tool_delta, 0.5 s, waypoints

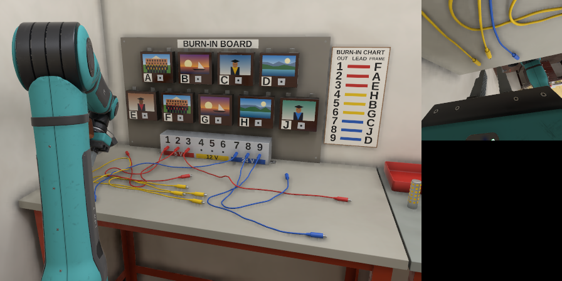R -396 413 1007, -19 76 -62, 96 0 -30, 24. Camera 1277, 0 30 95, 100 1 0

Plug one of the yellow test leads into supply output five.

R527500535500499499500
